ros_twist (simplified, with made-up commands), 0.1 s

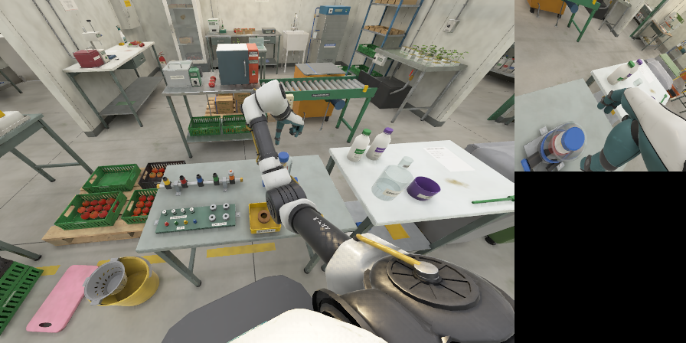R 558 -359 282, 1 0 -100, 25 -97 0, 80, tips 14 -1 125, 24 94 125, 7 95 125, -9 40 66, -21 39 59. Base. Head -22 46. Camera 67 -34 685, 64 -26 -72, -38 -93 0

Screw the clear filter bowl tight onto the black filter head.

finished: true
